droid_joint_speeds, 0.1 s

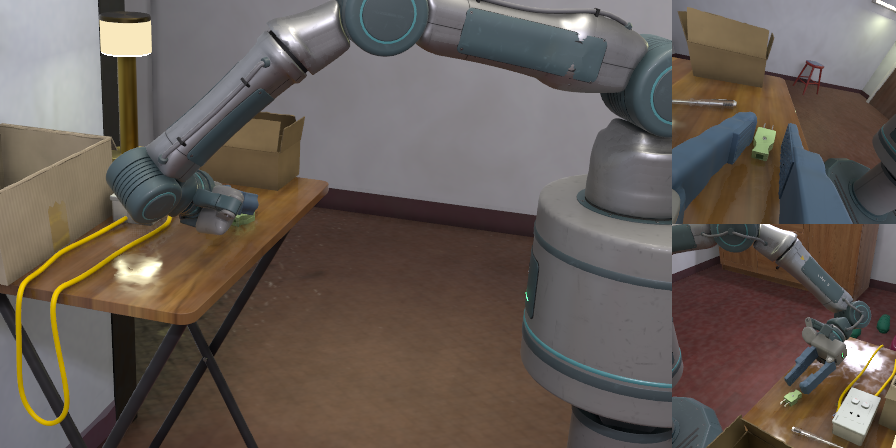R joints -26 71 63 -47 101 -33, 601 85 40, -22 -91 -35, -97 24 -3, 32. Torso joints 19. Camera 105 1354 505, 25 -91 -34, -96 -28 4

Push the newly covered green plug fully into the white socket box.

[0.06, 0.04, 0.07, -0.04, -0.11, 0.05, 0.64, 0.000]
